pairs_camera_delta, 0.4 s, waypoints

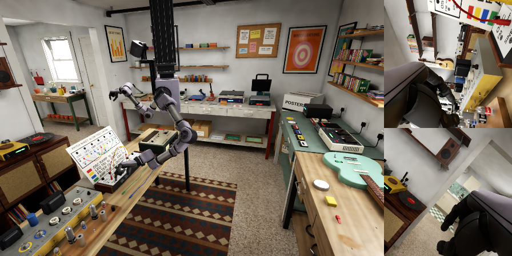R -789 -285 1844, -44 76 48, -87 -49 -2, 7, tips 15 31 124, 22 62 125, 5 44 74, -11 40 66, -27 38 60. L -444 314 1130, -27 84 -47, 93 35 10, 9, tips 15 -29 125, 22 -63 126, 5 -44 74, -11 -40 66, -27 -38 60. Base. Camera 1678, -3 -92 -38

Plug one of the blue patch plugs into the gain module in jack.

R: position x=+0 y=+0 z=+0 rotation rx=+0.1 ry=+0.0 rz=+0.0 grip=+1 thumb thumb_x=+0 thumb_y=+0 thumb_z=+0 index index_x=+0 index_y=+0 index_z=+0 middle middle_x=+0 middle_y=+0 middle_z=+0 ring ring_x=+0 ring_y=+0 ring_z=+0 little little_x=+0 little_y=+0 little_z=+0 | L: position x=+51 y=+85 z=+52 rotation rx=-0.1 ry=+9.0 rz=-2.0 grip=+1 thumb thumb_x=-1 thumb_y=+1 thumb_z=+0 index index_x=+0 index_y=-1 index_z=+0 middle middle_x=+0 middle_y=+0 middle_z=+0 ring ring_x=+0 ring_y=+0 ring_z=+0 little little_x=+0 little_y=+0 little_z=-1 | base forward=+0 left=+0 turn_left=+0.0
